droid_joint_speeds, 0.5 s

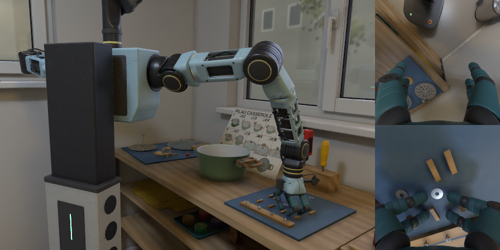R joints 38 105 -99 94 -75 31 -56, 183 -591 2, -1 0 -100, -81 -59 0, 28, tips 19 -22 109, 19 22 109, -19 22 109, -19 -22 109. L joints 135 80 -124 132 -78 93 158, 350 286 289, -1 0 -100, -30 95 0, 112, tips 19 66 131, 19 -66 131, -19 -66 131, -19 66 131. Torso joints 741. Base. Camera -799 -678 446, 89 42 -16, 42 -91 1

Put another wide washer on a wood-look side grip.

[0.00, -0.03, -0.02, -0.03, 0.02, -0.02, -0.01, 0.76, 0.000, 0.005, 0.001, 0.000, -0.005, 0.001, 0.000, -0.005, 0.001, 0.000, 0.004, 0.001, 0.00, -0.01, 0.00, 0.00, 0.00, 0.00, 0.00, 0.00, 0.000, 0.000, 0.000, 0.000, 0.000, 0.000, 0.000, 0.000, 0.000, 0.000, 0.000, 0.000, 0.000, 0.000, 0.000, 0.000]
